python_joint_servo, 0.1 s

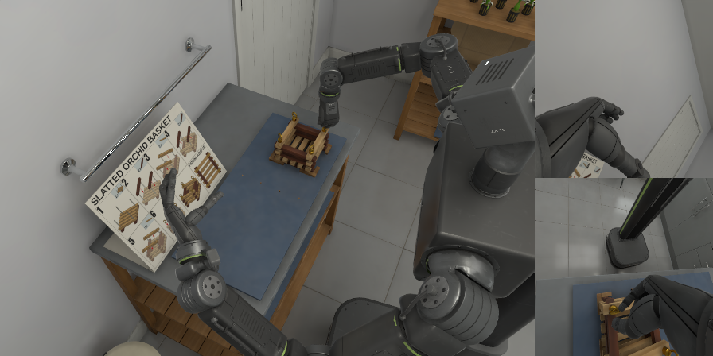R joints 47 80 -66 93 87 -73 -112, 411 -485 158, 30 -42 -86, -47 72 -52, 5, tips 12 27 104, 13 53 106, 5 37 62, -8 34 55, -18 33 50. L joints 33 23 -6 100 104 -45 29, 567 115 510, -7 -99 15, -95 2 -30, 81, tips 13 10 103, 18 -89 104, 3 -89 105, -11 -90 102, -24 -88 86. Torso joints 804. Base. Camera 280 551 1195, 19 -57 -80, -95 -30 0
right.servo_j([0.813, 1.388, -1.151, 1.623, 1.525, -1.274, -1.961])
right.gripper.move(0.005)
right.move_thumb(0.012, 0.027, 0.104)
right.move_index(0.013, 0.053, 0.106)
right.move_middle(0.005, 0.037, 0.062)
right.move_ring(-0.008, 0.034, 0.055)
right.move_little(-0.018, 0.033, 0.050)
left.servo_j([0.572, 0.394, -0.103, 1.742, 1.811, -0.779, 0.509])
left.gripper.move(0.081)
left.move_thumb(0.013, 0.010, 0.103)
left.move_index(0.018, -0.089, 0.104)
left.move_middle(0.003, -0.089, 0.105)
left.move_ring(-0.011, -0.090, 0.102)
left.move_little(-0.024, -0.088, 0.086)
torso.move(0.804)
base.move(0.000, 0.000, 0.000)

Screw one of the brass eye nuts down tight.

right.servo_j([0.806, 1.395, -1.158, 1.650, 1.468, -1.327, -2.453])
right.gripper.move(0.006)
right.move_thumb(0.012, 0.026, 0.104)
right.move_index(0.012, 0.053, 0.106)
right.move_middle(0.005, 0.037, 0.063)
